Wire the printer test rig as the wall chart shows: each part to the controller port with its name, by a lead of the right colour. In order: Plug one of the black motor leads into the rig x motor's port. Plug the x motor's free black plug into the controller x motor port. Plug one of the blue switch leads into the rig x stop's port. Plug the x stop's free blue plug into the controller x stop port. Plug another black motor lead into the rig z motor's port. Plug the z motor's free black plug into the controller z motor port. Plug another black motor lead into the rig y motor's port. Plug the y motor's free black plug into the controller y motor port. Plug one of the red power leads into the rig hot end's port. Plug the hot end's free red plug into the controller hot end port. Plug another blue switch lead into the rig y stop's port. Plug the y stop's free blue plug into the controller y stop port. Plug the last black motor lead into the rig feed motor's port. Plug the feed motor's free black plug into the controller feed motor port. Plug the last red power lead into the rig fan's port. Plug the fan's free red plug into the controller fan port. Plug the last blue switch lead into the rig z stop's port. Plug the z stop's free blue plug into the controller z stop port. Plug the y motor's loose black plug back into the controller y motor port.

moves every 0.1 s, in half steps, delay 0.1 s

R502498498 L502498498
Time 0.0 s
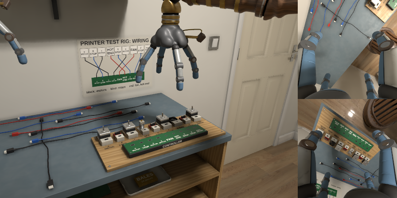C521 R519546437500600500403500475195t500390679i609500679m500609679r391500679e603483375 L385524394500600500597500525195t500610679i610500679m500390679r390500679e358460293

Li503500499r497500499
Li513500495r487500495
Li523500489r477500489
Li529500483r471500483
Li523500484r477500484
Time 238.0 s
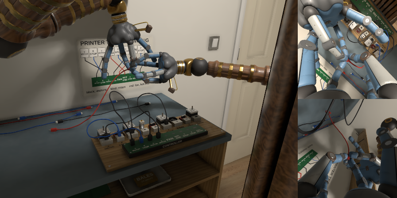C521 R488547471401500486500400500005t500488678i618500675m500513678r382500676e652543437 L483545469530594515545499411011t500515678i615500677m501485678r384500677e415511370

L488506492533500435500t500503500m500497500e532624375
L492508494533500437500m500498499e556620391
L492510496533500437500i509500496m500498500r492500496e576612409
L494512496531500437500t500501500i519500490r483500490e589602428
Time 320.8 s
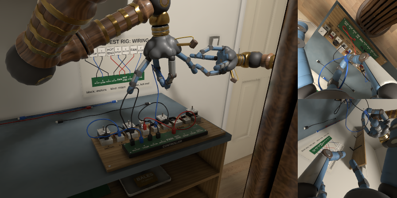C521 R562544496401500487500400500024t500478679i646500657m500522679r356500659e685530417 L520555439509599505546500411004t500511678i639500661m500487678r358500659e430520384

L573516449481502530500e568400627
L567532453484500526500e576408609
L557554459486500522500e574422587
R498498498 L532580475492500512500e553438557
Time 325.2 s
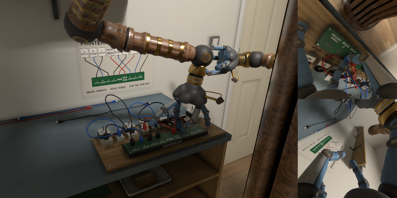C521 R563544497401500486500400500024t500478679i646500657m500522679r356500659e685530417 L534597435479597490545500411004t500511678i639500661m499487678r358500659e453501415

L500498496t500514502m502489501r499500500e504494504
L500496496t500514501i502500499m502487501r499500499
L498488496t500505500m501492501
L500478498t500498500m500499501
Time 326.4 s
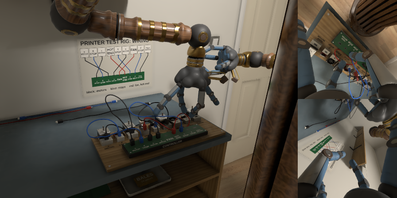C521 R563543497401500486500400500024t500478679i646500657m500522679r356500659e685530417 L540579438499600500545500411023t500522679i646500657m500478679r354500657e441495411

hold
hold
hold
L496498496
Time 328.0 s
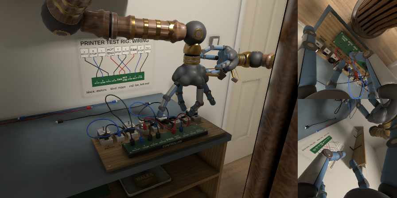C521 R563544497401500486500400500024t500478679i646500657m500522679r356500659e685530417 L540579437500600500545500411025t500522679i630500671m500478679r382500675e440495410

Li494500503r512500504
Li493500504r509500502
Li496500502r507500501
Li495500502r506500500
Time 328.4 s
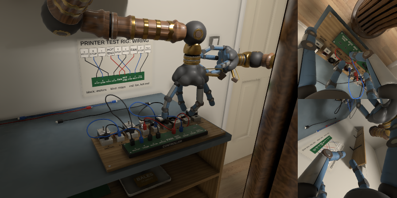C521 R563544497401500486500400500024t500478679i646500657m500522679r356500659e685530417 L540579437500600500545500411025t500522679i623500674m500478679r397500680e440495410

Li495500502r506500500
Li495500502r506500500
L502498498i494500502r507500500
Li494500502r507500500
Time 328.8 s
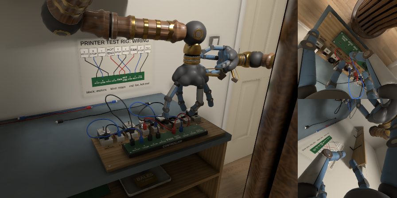C521 R563544497401500486500400500024t500478679i646500657m500522679r356500659e685530417 L540579437500600500545500411025t500522679i617500677m500478679r406500680e440495410

Li494500502r506500499
Li494500501r506500499
Li494500501r506500499
Li494500501
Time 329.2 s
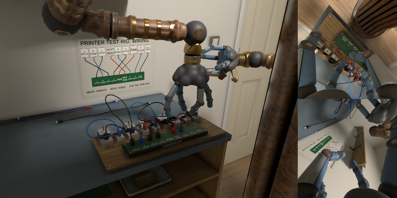C521 R563544497401500486500400500024t500478679i646500657m500522679r356500659e685530417 L540579438500600500545500411025t500522679i610500679m500478679r414500680e440495410

R506498500 L498486498i493500501
R516498504 L498464502i493500501
R524498508 L492438514504502502500i493500501e496462512
R526498510 L481418532508504504500i493500500e496440518
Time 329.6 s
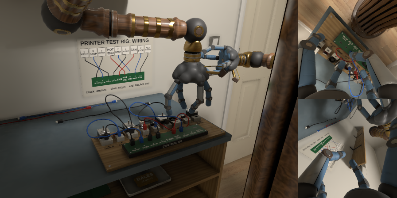C521 R565544498401500486500400500024t500478679i646500657m500522679r356500659e686530417 L540574438500600500545500411025t500522679i601500680m500478679r417500679e440491411

R520496508 L467420557516510510500i494500500e492430518
R508498502 L452440583524518516500i494500500e498430518
L444456599530522521500i493500500e496432514
L440462603534524523500i493500499e498438510
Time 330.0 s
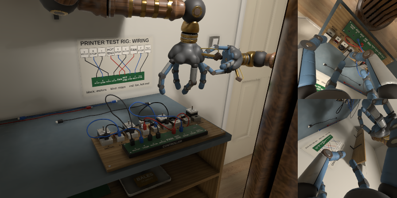C521 R569544500401500486500400500024t500478679i646500657m500522679r356500659e686529417 L533559451493599512537514408025t500522679i594500680m500478679r417500679e438479414

L448468589530522521500i494500499e498452506
L463476565522516514500i494500499e500464504
L477486538514508508500i495500499
L490494512
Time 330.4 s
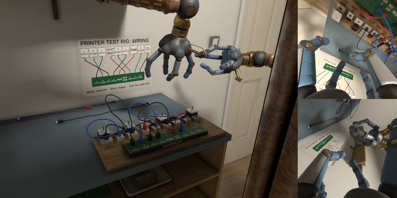C521 R569544500401500486500400500024t500478679i646500657m500522679r356500659e686529417 L522552472483593533519536409025t500522679i586500679m500478679r417500679e437468415

hold
hold
R514498504 L494516510492500496500t500499499i558500484m500501499r443500483
R534498515 L488540524480498490500t500491495i561500481m500513493r440500481
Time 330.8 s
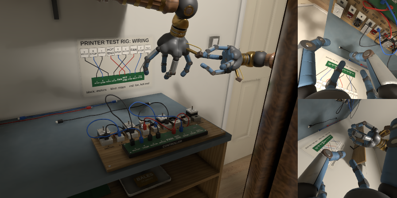C521 R569544500401500486500400500024t500478679i646500657m500522679r356500659e686529417 L520552474482592535517538409025t500522679i584500679m500478679r416500679e436468415

R559498529e508484516 L479568542476492486500t500498500i551500478m500502500r448500478e504546496
R579498539e512476522 L473590556478488484500t500494497i517500488m500509495r482500489e512558498
R587498542e506480524 L469596563478488484500t500485491i499500501m500522486r501500501e522564502
R583496540e490500520 L467592565478488486500t500502502i503500498m500497503r499500499e534562509
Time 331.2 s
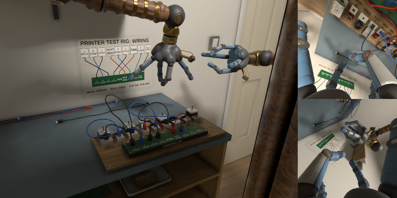C521 R581544506401501487499400500024t500478679i646500657m500522679r356500659e688526419 L517566483490598519525522406014t500518677i643500660m500484676r355500659e438476414

R562496527e486506518 L465574567480490488500t500500501i500500499m500501500r499500499e544550515
R536498515e488506514 L463556569484492490500t500496499i493500505m500505498r501500501e550538519
R520498508e488508512 L461544573488492492500t500504502i503500498m500492504r495500496e560528525
L457542581496488496500t500507504e568524527
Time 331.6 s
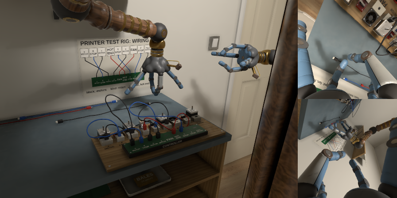C521 R596544513401500487500400500024t500478679i646500657m500522679r356500659e687526421 L509584498498600502534503406001t500512675i641500661m500491673r359500662e446487417

L457538581502488498500r495500496e571520529
L467530561r496500496
L479518540504498502500i502500498
L490504520r498500498
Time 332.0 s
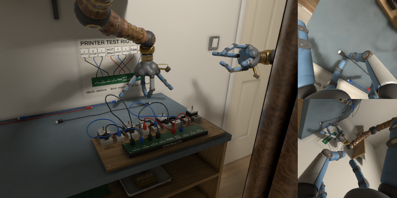C521 R596544514401500486500400500024t500478679i646500657m500522679r356500659e686527421 L500593516501600499541498409018t500519679i644500659m500481678r355500659e462492424

hold
L498498496
hold
hold
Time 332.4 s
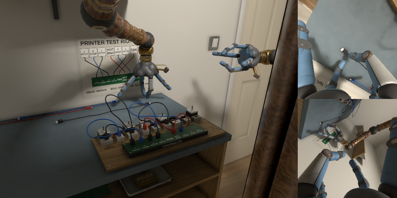C521 R597544514401500486500400500024t500478679i646500657m500522679r356500659e686527421 L499594517500600500541500409019t500519679i644500659m500481678r354500657e463492424

hold
L504514502500494500500t500503500m500496501
R500496496 L504530504500490500500
L504538502500492500500t500503500m500497500
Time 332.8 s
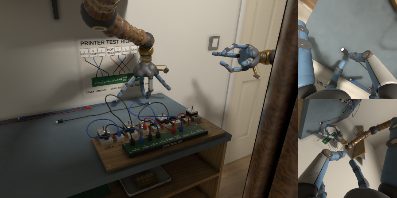C521 R596544514401500486500400500024t500478679i646500657m500522679r356500659e686527421 L500596518500600500543500410022t500521679i644500659m500479679r354500657e466494424

L500536498
L498528496
L500520496
L500510496
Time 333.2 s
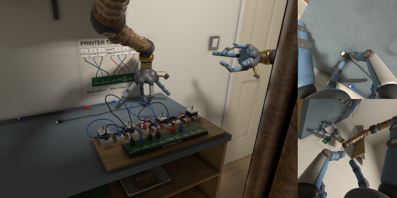C521 R597544514401500486500400500024t500478679i646500657m500522679r356500659e686527421 L500604519500600500546499411026t500523679i644500659m500478679r354500657e471498424

L500506496
hold
hold
Lt500497500i502500498m500502500
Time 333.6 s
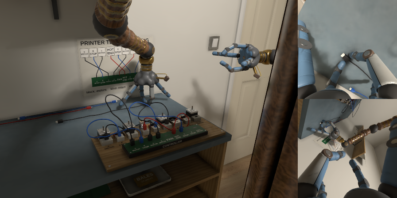C521 R597543514401500486500400500024t500478679i646500657m500522679r356500659e686527421 L500605519500600500546500411025t500523679i644500659m500478679r354500657e471498424

Lt500495500m500504500
Lt500495500m500504500
Lt500495500m500505500
L498500496t500495500m500505500
L498502496t500495500m500505500
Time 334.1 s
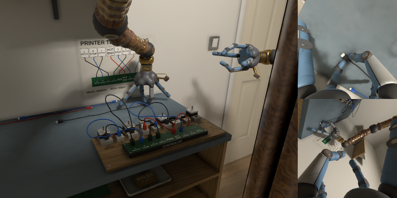C521 R597544514401500486500400500024t500478679i646500657m500522679r356500659e686527421 L500605519500600500546500411016t500517679i643500660m500481679r354500657e471498424

Lt500499500m500501500
Lt500496497i502500498m500506496r502500502
Lt500493495i498500502m500511493r507500506
L500502496t500490494i494500505m500515491r507500506
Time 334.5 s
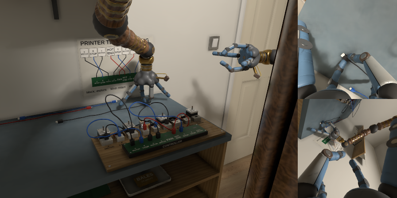C521 R597543514401500486500400500024t500478679i646500657m500522679r356500659e686527421 L500605519500600500546500411012t500515679i643500660m500483679r354500657e471498424

Li492500507m500514492r508500506
Li491500506r508500506
Li493500505r508500506
Li493500505r508500505
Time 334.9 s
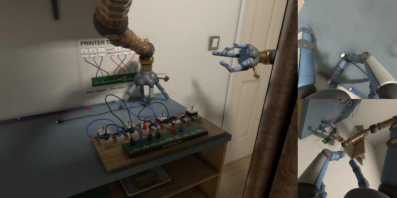C521 R597543514401500486500400500024t500478679i646500657m500522679r356500659e686527421 L500606519500600500546500411010t500514678i632500668m500485678r364500666e472498424

Li492500505r508500505
L500498496i495500503r508500505
L500488496i499500500r508500505
L500472494i498500501r509500505
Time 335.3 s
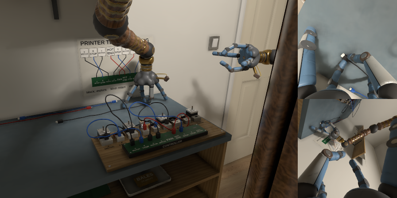C521 R597544514401500486500400500024t500478679i646500657m500522679r356500659e686527421 L500605519500600500546500411010t500514678i625500673m500485678r374500672e471498424

L508446484
L523426470i495500502
L543426447r503500501e450468493
L561438427e454472491
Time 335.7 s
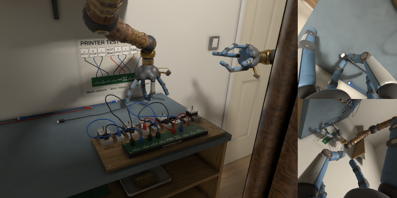C521 R597543514401500486500400500024t500478679i646500657m500522679r356500659e686527421 L504593514500600501546501411010t500514678i622500675m500485678r381500676e459492422

L572442417i495500502r502500501e466476493
L576440415
L575428431498502500500
L573416453
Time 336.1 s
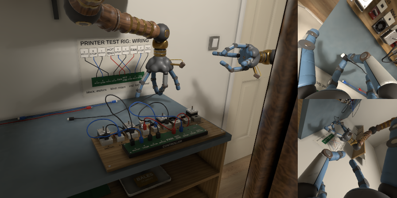C521 R597543514401500486500400500024t500478679i646500657m500522679r356500659e686527421 L519580497500600501545501411010t500514678i617500676m500485678r384500677e451487420

L578408485e539456531
R498500496 L584412514e567452543
R482516488 L574426523e567462537
R460536475 L552448517e552476525
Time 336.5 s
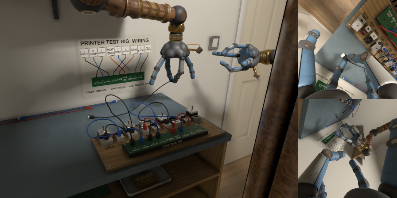C521 R596544514401500486500400500024t500478679i646500657m500522679r356500659e686528421 L537561496499600501545501411010t500514678i616500677m500485678r384500677e461477427

R435552463 L526472506
R417562456e464544483 L506488500
R399548460e464538491
R391524470e464530503
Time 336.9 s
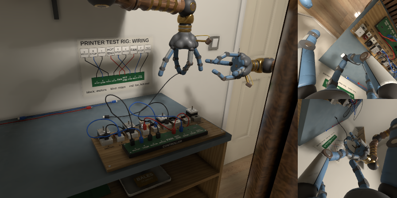C521 R581556506401500486500400500024t500478679i646500657m500522679r356500659e679537417 L542556498500600500545500411010t500514678i616500677m500485678r384500677e464476428

R400510478e468522511
R416502484e472516513
R422498487e474512516
R420496487e472512517
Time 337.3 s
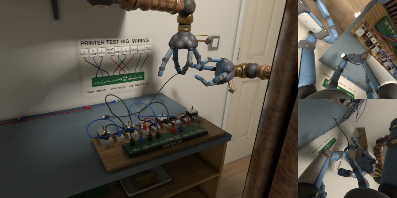C521 R562559502401500486500400500024t500478679i646500657m500522679r356500659e674540418 L542556498500600500545500411010t500514678i616500677m500485678r384500677e464476429

R434496489e476510516
R456498491e484506512
R476498494
R490496496
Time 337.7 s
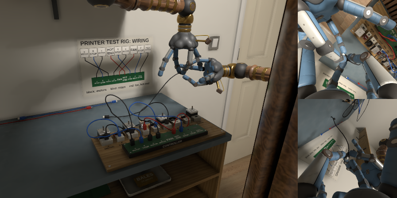C521 R547559500401500486500400500024t500478679i646500657m500522679r356500659e669543420 L542556498500600500545500411010t500514678i616500677m500485678r384500677e464476429

hold
hold
hold
Rt500502500m500498500r498500498
Rt500505500m500495500
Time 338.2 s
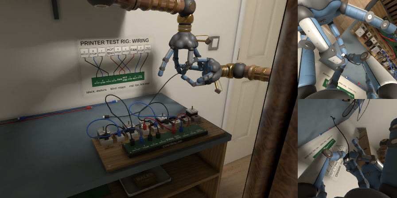C521 R546558500401500486500400500024t500478679i646500657m500522679r356500659e669543420 L542556498500600500545500411010t500514678i616500677m500485678r384500677e464476429

Rt500505500
Rt500505500m500495500
Rt500505500m500495500
Rt500506500m500495500
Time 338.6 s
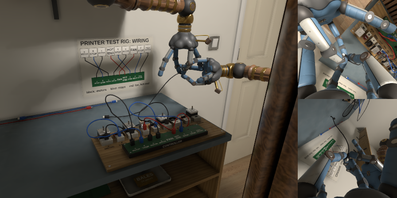C521 R546558500401500486500400500013t500484679i646500657m500517679r357500660e669543420 L542556498500600500545500411010t500514678i616500677m500485678r384500677e464476429

R498498496t500500499m500494500
Rt500504498m500496498
Rt500513492i495500504m500483489r500500499
Rt500523486i493500506m500472479r503500503
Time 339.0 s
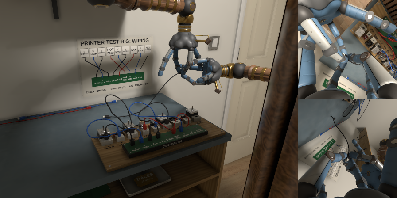C521 R546559500401500486500400500008t500486679i646500657m500513680r357500660e669543420 L542556498500600500545500411010t500514678i616500677m500485678r384500677e464476429

Rt500526483i492500506m500466474r507500505
Ri492500506r507500505
Ri492500506r508500506
Ri492500505r508500505
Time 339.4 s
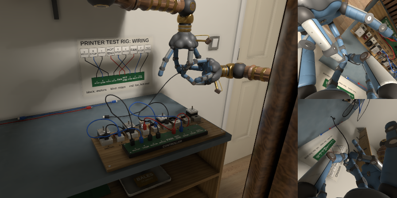C521 R546559500401500486500400500005t500488678i635500666m500513678r366500667e669543420 L542556498500600500545500411010t500514678i616500677m500485678r384500677e464476429

Ri492500505r508500505
Ri492500505 Lt500492496m500511494r501500500
Ri492500505r507500504 L496500496504500492500t500497499m500505498
Ri491500505r507500504 L494500496510500482500t500501500m500499500r499500500
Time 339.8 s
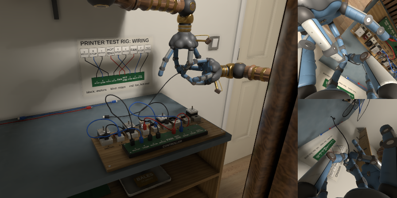C521 R546559500401500486500400500005t500488679i626500672m500513678r374500672e669543420 L542556498502600501545500411010t500514678i616500677m500484678r385500677e462476428

Ri491500504 L492502494517500466500r499500500
Rt500524484i493500504r504500502 L488506492525500450500t500502499m500498499e393572428
L486506490531498441500m500498500e386598402
L488504490531500437500t500503500m500497500e404622384
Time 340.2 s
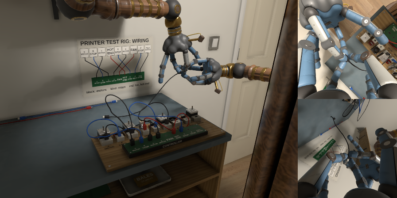C521 R546558500401500486500400500005t500488678i617500676m500513678r380500676e669543420 L541557498528595515545501411014t500516678i616500677m500483678r384500677e448485419

Rr502500501 L492504492531500437500e432628381
L494506494531500439500t500503500i509500496r492500496e456618385
L496506494529500445500t500502500i517500491r484500491
L496506494527498448500i517500490m500499501r483500490
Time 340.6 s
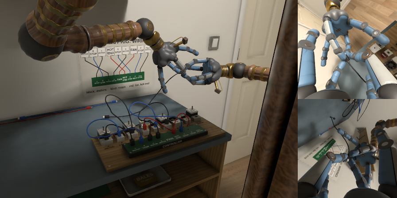C521 R546558500401500487500400500005t500488678i616500677m500513678r382500676e669543420 L541557498566567534545500411020t500519678i621500675m500480678r380500676e431510394

L496508496525498452500t500501501i516500489r484500490
L496508496523498454500i514500489r486500490e551606421
L496508496523500454500i511500491r489500491e571602429
L496510496523500454500r493500494e591598438
